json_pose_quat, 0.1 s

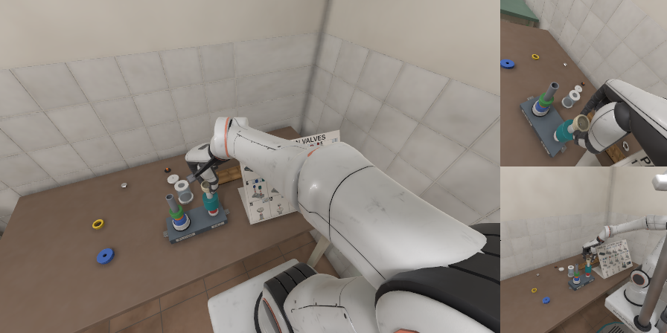R 471 87 208, 0 -1 -100, 92 39 0, 21, tips 21 38 176, 22 96 178, 9 64 89, -14 61 79, -31 59 72. Base. Camera 15 125 737, 64 -28 -71, -40 -92 0
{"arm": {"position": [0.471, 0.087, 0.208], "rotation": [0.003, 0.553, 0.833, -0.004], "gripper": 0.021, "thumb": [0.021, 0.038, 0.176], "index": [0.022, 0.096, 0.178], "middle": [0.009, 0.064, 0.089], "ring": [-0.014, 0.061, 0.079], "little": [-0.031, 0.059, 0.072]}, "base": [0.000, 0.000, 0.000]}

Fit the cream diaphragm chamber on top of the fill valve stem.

{"arm": {"position": [0.471, 0.087, 0.209], "rotation": [0.007, 0.620, 0.784, -0.006], "gripper": 0.006, "thumb": [0.022, 0.046, 0.175], "index": [0.023, 0.084, 0.175]}}
